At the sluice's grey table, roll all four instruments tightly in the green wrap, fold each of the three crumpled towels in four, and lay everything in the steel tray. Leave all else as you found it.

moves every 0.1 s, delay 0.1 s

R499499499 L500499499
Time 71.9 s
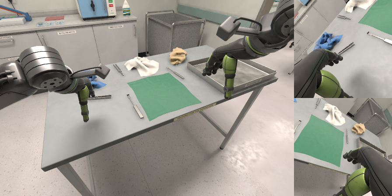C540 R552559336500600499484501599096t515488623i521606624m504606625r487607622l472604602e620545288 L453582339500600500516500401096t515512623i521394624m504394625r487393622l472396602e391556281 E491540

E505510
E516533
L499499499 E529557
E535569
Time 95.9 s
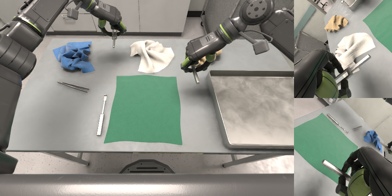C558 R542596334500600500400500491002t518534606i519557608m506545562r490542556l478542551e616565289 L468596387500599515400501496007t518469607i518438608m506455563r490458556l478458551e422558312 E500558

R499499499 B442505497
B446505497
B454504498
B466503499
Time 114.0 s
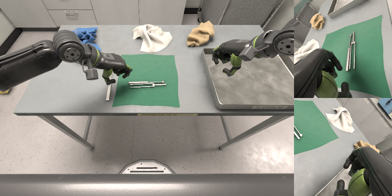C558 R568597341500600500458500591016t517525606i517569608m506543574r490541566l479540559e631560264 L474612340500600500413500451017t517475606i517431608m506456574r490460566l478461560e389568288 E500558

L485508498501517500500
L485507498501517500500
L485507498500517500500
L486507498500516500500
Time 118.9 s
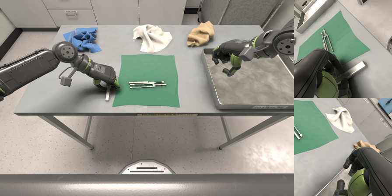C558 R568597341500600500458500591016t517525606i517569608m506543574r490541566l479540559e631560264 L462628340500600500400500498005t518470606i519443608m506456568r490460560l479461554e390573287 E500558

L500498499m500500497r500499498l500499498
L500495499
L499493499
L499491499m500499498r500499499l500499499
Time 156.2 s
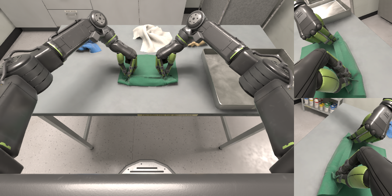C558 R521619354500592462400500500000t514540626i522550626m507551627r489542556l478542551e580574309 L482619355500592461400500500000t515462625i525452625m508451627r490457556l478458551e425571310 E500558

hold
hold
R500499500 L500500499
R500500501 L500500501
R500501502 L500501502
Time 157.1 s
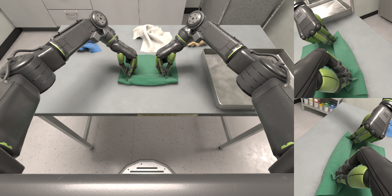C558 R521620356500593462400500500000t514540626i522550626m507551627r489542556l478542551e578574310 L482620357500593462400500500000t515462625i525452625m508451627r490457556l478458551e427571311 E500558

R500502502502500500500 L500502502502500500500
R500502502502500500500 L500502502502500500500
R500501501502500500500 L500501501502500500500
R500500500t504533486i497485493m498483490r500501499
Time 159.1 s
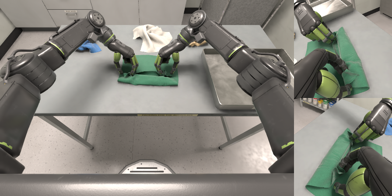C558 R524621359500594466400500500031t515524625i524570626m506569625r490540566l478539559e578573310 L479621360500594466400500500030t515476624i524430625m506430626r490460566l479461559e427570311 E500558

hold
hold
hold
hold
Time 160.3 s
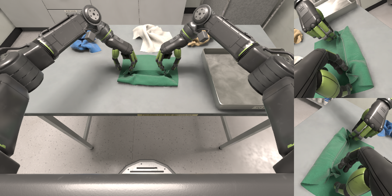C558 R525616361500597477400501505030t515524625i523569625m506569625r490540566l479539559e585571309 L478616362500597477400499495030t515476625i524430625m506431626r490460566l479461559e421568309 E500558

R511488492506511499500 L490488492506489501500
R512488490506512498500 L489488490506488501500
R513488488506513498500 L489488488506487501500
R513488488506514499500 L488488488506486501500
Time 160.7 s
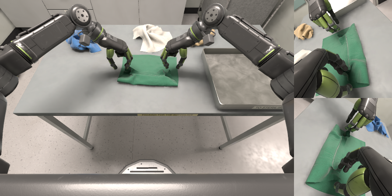C558 R530611358499599487402502521030t515524625i523569625m506569625r490540566l479539559e597570303 L474612360501599487402498479030t515476625i524430625m506431626r490460566l479461559e408566304 E500558

R513488488506514499500 L488488487505486501500
R513488488505513499500 L489488488505487501500
R512489489505512499500 L490489489505488501500
R510491491504510499500 L491491491504490501500
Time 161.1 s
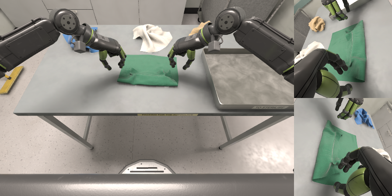C558 R536607354499600496409501541030t515524625i523569625m506569625r490540566l479539559e609568295 L469607355501600496409499459030t515476625i524430625m506431626r490460566l479461559e396564296 E500558

R507493494503507500500 L494493494503493501500
R504496496502504500500 L496495496502495501500
R502498498
R500498499500501500500
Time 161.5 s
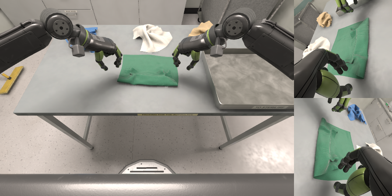C558 R539604352500600500413500550030t515524625i523569625m506569625r490540566l479539559e614567290 L466604353500600500413500450030t515476625i524430625m506431626r490460566l479461559e391562291 E500558

hold
hold
hold
Lt515493500i501489501m500495501r500500501
Lt540475492i502466497m500479504r499500517l500500505
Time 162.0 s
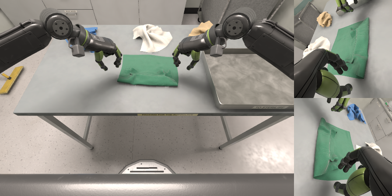C558 R538604352500600500414500550030t515524625i523569625m506569625r490540566l479539559e615567290 L466605353500600500413500450030t515475625i524430625m506431626r490460566l479461559e391562291 E500558

Lt550456477i503443485m499450499r496473548l496492529
Lt536442461i501445477m498435485r491422546l488459544
Lt502441455i501461476m498446479r493402516l477426525
Lm499470482r496423485l483429500
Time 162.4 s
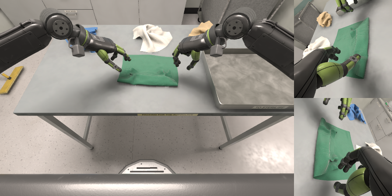C558 R538604352500600500414500550030t515524625i523569625m506569625r490540566l479539559e614567290 L466605353500600500413500450041t568435605i527376614m506383626r487434615l476453590e391562291 E500558

Lt488482486i500493492m499488490r500465480l493457485
Lt494494495i500497496m500492492r500489490l500485489
Ri500501500 Lt498498499m500494494r500496496l502492493
Rt515506500i501511501m500505502r500500501 Lt498499501
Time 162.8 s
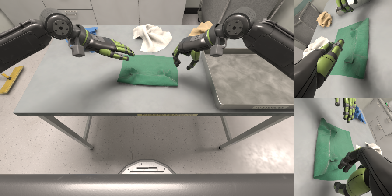C558 R538604352500600500414500550030t515524625i523569625m506569625r490540566l479539559e614567290 L466605353500600500413500450027t557396573i527358598m504350605r482357599l459381589e391562291 E500558

Rt540524492i503535497m500523504r500498514l501498505 Lm500498498
Rt550544477i503558484m499557496r497523546l497507528 Lt501501501
Rt536558461i502556476m498571480r493574548l488541544 Lt501500500
Rt502560455i500536478m498552479r493604513l477575525 Lt499500500
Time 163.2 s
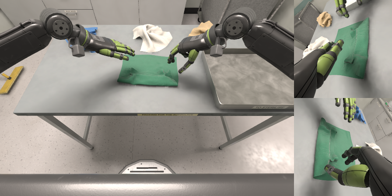C558 R538604352500600500414500550043t562554612i527615618m506609628r489547600l481541578e614567290 L466605353500600500413500450029t556396575i527357597m505347602r482355598l460377585e391562291 E500558

Rt490539469i500516486l483572501 Lt500500499
Rt486519486i500508492m499510491l493544485 Lt499500500
Rt492504499m500507492r500509492l500517487 Lt498499500
R500500498t496501501r500503498l501506494 L500499498
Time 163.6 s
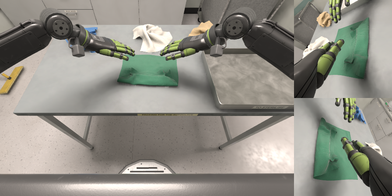C558 R538604352500600500414500550028t558603574i527642598m504649606r483642599l459618591e614567290 L466605353500600500413500450030t557397574i527357597m505347602r482355598l460377585e391562291 E500558

R499501497501501500500i500501499m500503497r500502499l501505494 L501501497501499499500
R498503496501503501500l500503496 L503503496502497498500t501500500
R496506493502507502500l500502497 L505506494503494497500t501500500
R493509490504510504500t500500499r500501498l500501498e507504490 L507508491503492496500
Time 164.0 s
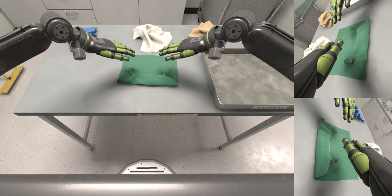C558 R538605351499600501415498553030t555603575i527643597m504654602r483645598l460622587e615567289 L467606352502600502415503447029t556396574i527357597m505347602r482355598l460377585e390562290 E500558

R491512488505512505500e508505488 L509511488504490495500t501501500
R490513486506513505500r500501499 L511513487505488495500
R489514485506514505500r500499501 L512514486505487494500t499500500
R489515485505514506500t500501500 L511514486506487494500t499500500
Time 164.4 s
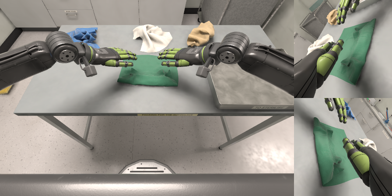C558 R533611346493599510427488567030t555604574i527643597m504654602r482646596l460621588e618570284 L471612348508599509425512435030t556397574i527357597m505347602r482355598l460377585e387566286 E500558

R489515486506514506500r500499501 L511514486506488494500
R489515486506514506500 L512514487506488494500
R488514486506514506500 L512514487505487494500e504523493
R489515486506514505500t501500500 L512514487505487494500
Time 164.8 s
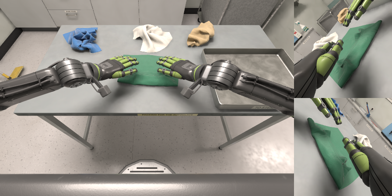C558 R528618341487597520445476580029t555604574i527643597m504654602r483645597l460621588e618579279 L477618343514597520440524423029t555396574i527357597m505347602r482355598l460377585e386574282 E500558

R489515486506514505500 L511513488506488494500
R490514488506513505500 L510513489506489494500
R492514490505510504500 L509514491504491495500
R494515493503508503500t498501500 L507514494503493497500
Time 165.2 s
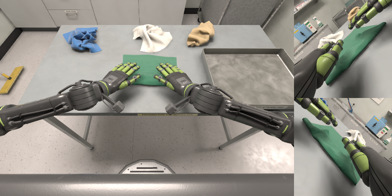C558 R523624336484594531464465586030t557604574i527643597m504654602r482645597l460621588e614592274 L482624338519594530457535417029t555396574i527357597m505347602r482355598l460377585e389586277 E500558

R496515497502505501500 L504514497502495499500
R498514500501502500500 L502514500
R499513501t501500500 L500513501501499500500
R500511501 L500511501
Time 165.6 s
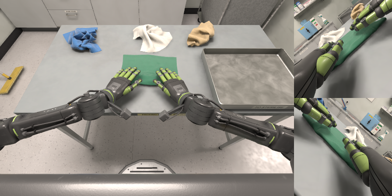C558 R522631335484592535471462588029t555604574i527643597m504654602r482645597l460621588e610599271 L483630338519592533463538415029t555396574i527357597m505347602r482355598l460377585e393593275 E500558

R501508500e500500499 L500508500
R500506500t499500500 L500506500
R500505500 L500505500
R500504499t499500500 L500503500
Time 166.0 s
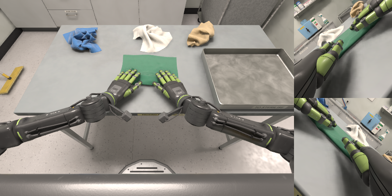C558 R522634336484592535470462588030t557603574i527644597m504654602r482645597l460621588e609600270 L483634338519592534463538415029t555396574i527357597m505347602r482355598l460377585e393595273 E500558

R500502499 L500501499
R500501499 L500501499
Rt499501500i500498502
Rt501500500i500497503
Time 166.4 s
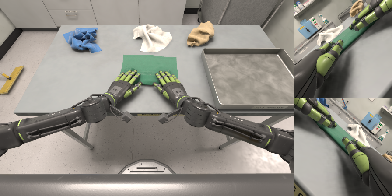C558 R522635336484592535471462588031t556604574i527645595m504654602r482645597l460621588e609601270 L483636338519592534463538415029t555396574i527357597m505347602r482355598l460377585e394596273 E500558

R500500500500500500500t501500500
Rt500500501i500497504
R500500499
hold
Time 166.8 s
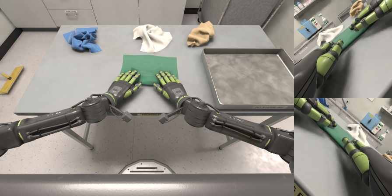C558 R522636336484592535471462588030t556604574i527644596m504654602r482645597l460621587e609601270 L483636338519592534463538415029t555396574i527357597m505347602r482355598l460377585e394596273 E500558

L500500500
R500500500 L500501501
R500500501 L500501501
R500500503 L500501502
R501500505 L500501504
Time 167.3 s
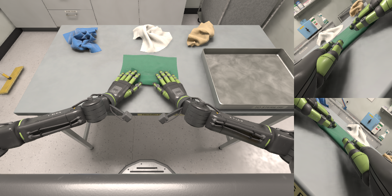C558 R522636336484592535471461587030t556604575i527644597m504654602r482645597l460621587e609601270 L483636339519592534463538415029t555396574i527357597m505347602r482355598l460377585e394596273 E500558

R501500507 L501500507
R501500508 L501499508
R501500509 L500500509
R500499510i500498502 L500499509e501496507
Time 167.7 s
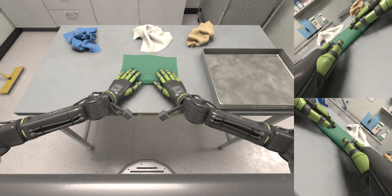C558 R522636339484592535471462587030t556604575i527643597m504654602r482645597l460621587e609600271 L483637342519592534463538415029t555396574i527357597m505347602r482355598l460377585e395596274 E500558

R500498510i500499500 L501499509
R500498509i500501499 L501499509
R501498509i500502498 L501499509
R500498509 L500498509
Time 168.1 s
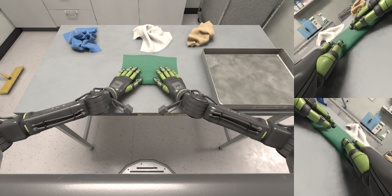C558 R522636343484592535470462588029t556604575i527642598m504654602r482645597l460621587e608600273 L484637346519592533463538415029t555396574i527357597m505347602r482355598l460377585e396595277 E500558

R500498508 L500499508
R501499507 L500499507
R501499505 L501499504
R500499502 L501499502
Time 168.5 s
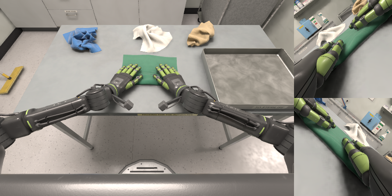C558 R522636347484592535470462588030t556604575i527643597m504654602r482645597l460621587e607599275 L484637350519592534463538415029t555396574i527357597m505347602r482355598l460377585e397595279 E500558

L500499501
R500499500
hold
hold
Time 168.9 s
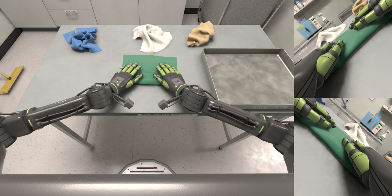C558 R523636348484592535470462588030t556604575i527643597m504654602r482645597l460621587e607599275 L484637351519592534463538415029t555396574i527357597m505347602r482355598l460377585e397595279 E500558

hold
R500500499501500500500 L500500499
R500501500502500500500 L500501500501500500500
R500502500502500500500 L500502500503500500500
R500502500502500500500e500501499 L500502501503500500500
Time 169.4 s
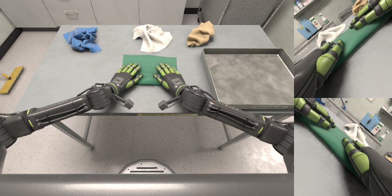C558 R523636349484592536470460587030t556604575i527643597m504654602r482645597l460621587e607600275 L484637351519592535463539416029t555396574i527357597m505347602r482355598l460377585e398595279 E500558

R500503501503500500500e499501499 L500503501503500500500
R500503501503500500500 L500502501503500500500
R500504500502500500500 L500502501502500500500
L500503500501500500500t500500501
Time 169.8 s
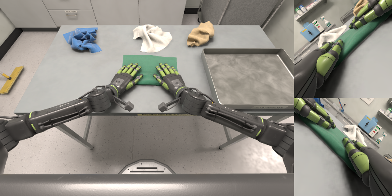C558 R522637349484590540471457585029t555604574i527643597m504654602r482645597l460621587e606601274 L484638352519590539463543418029t555396574i527357597m505347602r482355598l460377585e398597278 E500558

R501503500501501499500 L500503500501500500500
Lt502501501
Lt499500501
hold
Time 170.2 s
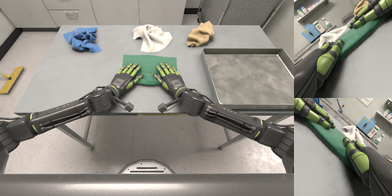C558 R522637350484589542471455585029t555604574i527643597m504654602r482645597l460621587e606601274 L484639352520590540464545418029t556396573i527357597m505347602r482355598l460377585e398598277 E500558

Lt499501502
hold
R500503500t500499502 L499502500
R500503502 L500502502
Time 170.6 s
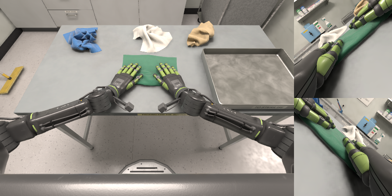C558 R522637350484589542471455585029t555604574i527643597m504654602r482645597l460621587e606601274 L484639352520590540464544418029t555396574i527357597m505347602r482355598l460377585e398598277 E500558

R501503504 L500502504t499500502
R502503506l500502497 L500502506t500501502
R502503507 L500502508
R502503509t500499502 L500502509
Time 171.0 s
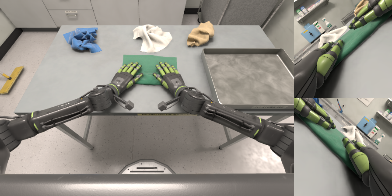C558 R522637352484589542471455585029t556604574i527643597m504654602r482645597l460621587e606601275 L484639355520589540464545418029t555396574i527357597m505347602r482355598l460377585e399598278 E500558

R501503510 L500502509
R501503510t500499502 L499502509
R502503509t501499501 L499502510
R502503509 L500502510
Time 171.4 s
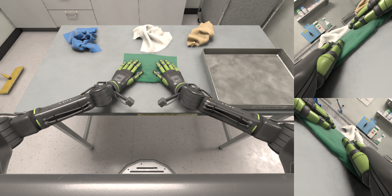C558 R522637356484589542471455585030t557603575i527643597m504654602r482645597l461621587e604601276 L484639358520589540464545418029t556396574i527357597m505347602r482355598l460377585e400597280 E500558

R502503509 L500502508
R501503507 L500502507
R501503505t497500501 L500502505
R501503503 L500502503
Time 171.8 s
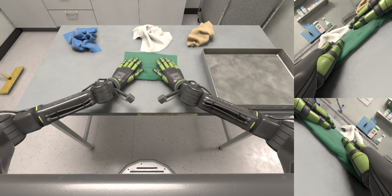C558 R523637359484589542471455585030t558603575i527643597m504654602r482645597l461621587e604600278 L484639362520589540464545418029t556396574i527357597m505347602r482355598l460377585e402597282 E500558

Rt497500501
Rt498500501
L499502500
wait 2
R501501500 L499500500
R501499500 L499498500
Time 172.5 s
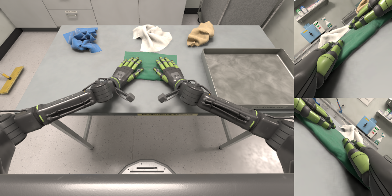C558 R523637360484589542471455585030t555604575i527643597m504654602r482645597l461621587e603600279 L484639362520589540464545418029t555396574i527357597m505347602r482355598l460377585e402597282 E500558

R501494500 L499495500t498500501
R501489499t499501500 L499490499e497493504
R500483499498501500500t500501499 L499485498t499499500e495490505
R498479499497503500500t501500499 L497481498500499500500t501500499
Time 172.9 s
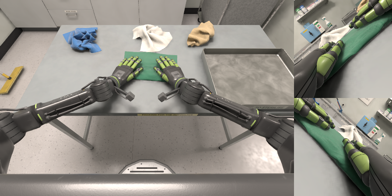C558 R523635359485590541471456585030t554604575i527643597m504654602r482645597l461621587e604599279 L484637362519590540463544418029t554396576i527357597m505347602r482355598l460377585e401595283 E500558

R496476500495506499500e494490517 L492478497499498501500t502500499
R495475501492509498500 L486475497498497501500
R495474501490511498500 L481473496497496501500
R494473500488512498500 L477470495497495501500
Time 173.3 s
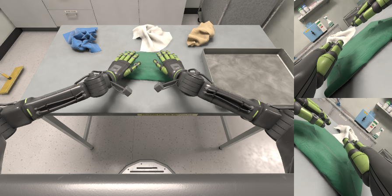C558 R522627360488592537476462589030t555604574i527643597m504654602r482645597l461622587e601595285 L481629361518590539465543417029t555396575i527357597m505347602r482355598l460377585e397590284 E500558

R493472500488512498500 L476469495497494502500
R494473501489512498500 L476470494497494502500
R495476500490511498500 L478472495497495502500
R496480500491509498500 L482476496497496501500e489480498
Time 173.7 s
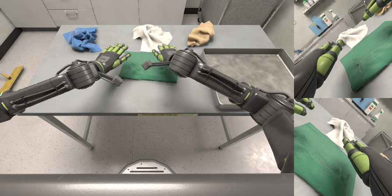C558 R520615360497598520494480598030t555604574i527643597m504654602r482645597l461622587e592591296 L470615359512593536472538412029t556396575i527357597m505347602r482355598l460377585e391581282 E500558

R498485500493507499500 L488483497498497501500
R499490500496505499500 L492489498
R500495499 L497494498
R500497499500500500500l499502497
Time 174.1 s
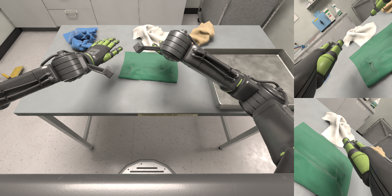C558 R519609360501600509505491599030t555604574i527643597m504654602r482645597l461622587e585588302 L464608358509594534476535409029t556396575i527357597m505347602r482355598l460377585e387575281 E500558

R501499499
hold
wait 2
R501500499
L502499499
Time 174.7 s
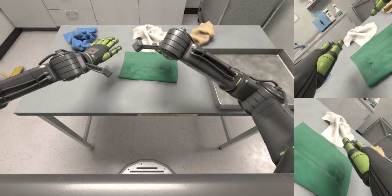C558 R519608360501600509505491599030t555604574i527643597m504654602r482645597l460622587e584588302 L464607358509594534476535410029t556396575i527357597m505347602r482355598l460377585e387575281 E500558

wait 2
R501499499
hold
Rt503498501i500499502l500502498
Rt519481511i498491510m500493506r500498502
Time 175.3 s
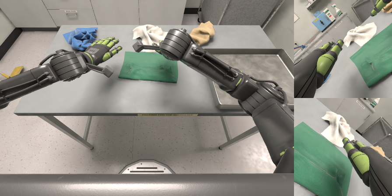C558 R519609360501600509505491599030t555604574i527643597m504654602r482645597l460622587e585588302 L464607358509594534476535410029t556396575i527357597m505347602r482355598l460377585e387575281 E500558

Rt522453530i496482517m500479516r502490510l502499501
Rt500425544i495473521m500463521r503481516l505492509
Rt457410540i496474516m500464515r504470519l508488512
Rt441428522i498480511m499477508r503478513l509487511
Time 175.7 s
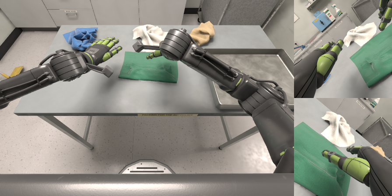C558 R519609360501600509505491599061t572547611i522621617m504625621r485631610l464618591e585588302 L464608358509594534476535410029t556396575i527357597m505347602r482355598l460377585e387575281 E500558

Rt458460505m500488502r502483508l506492507
Rt482480497r501491503l503495504
Rt493492498m500497500l502496503
Rt494496498 Lt503502500i500501502
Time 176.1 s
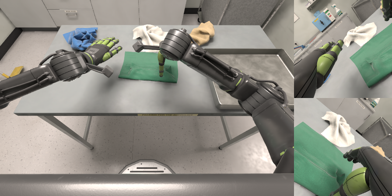C558 R519609360501600509505491599096t521490624i521606624m504607625r487609621l470607601e585588302 L464608358509594534476535410029t556396575i527357597m505347602r482355598l460377585e387575281 E500558

Rt495499499 Lt518519511i498509510m500506506r500502502
Lt521547530i496521520m500519516r502509509l502503504
Rt499499500 Lt500576544i495530523m499532519r503520515l504506507
Lt457590540i496528517m499535515r504527518l508512512
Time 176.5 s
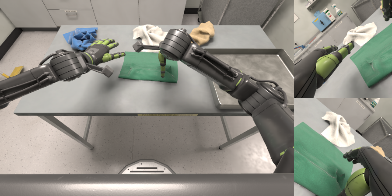C558 R519609360501600509505491599096t515488623i521606624m504607625r487607621l472605602e585588302 L464607358509594534476535410044t576424593i524370611m505359613r483361604l461378587e387575281 E500558

Lt441572522i498518509m500525508r503523513l509513512
Lt458541505i499507503m500515504r502516507l506509508
Lt483520497r501511504l503505504
Lt491508498l502504503
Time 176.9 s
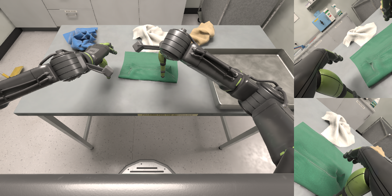C558 R519609360501600509505491599096t515488623i521606624m504607625r487607621l472605602e585588302 L464608358509594534476535410096t522507625i521396625m504391625r487389620l470392600e387575281 E500558

Rt500512501i500484501m500488500r500487500l500491505
R500501499
R499503498499500501500t500514501i500486501m500488500r500488500l500491504
R497506497499501502500t500505500i500495500r500495500l500496502
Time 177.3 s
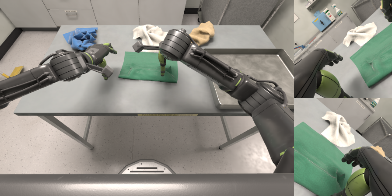C558 R519609359501600509505491599080t515498624i521591625m504596625r488595621l472597606e585588302 L464608358509594534476535410096t515512623i521394624m504393626r487393621l472395602e387575281 E500558

R496508497499501502500t500505500i500498500m500495500r500494500l500498501
R495510497499501502500t500501500m500499500r500496500l500496502
R495510497499501502500t500509500i500497500m500498500e498503499
R495510496t500502500i500501500m500497500
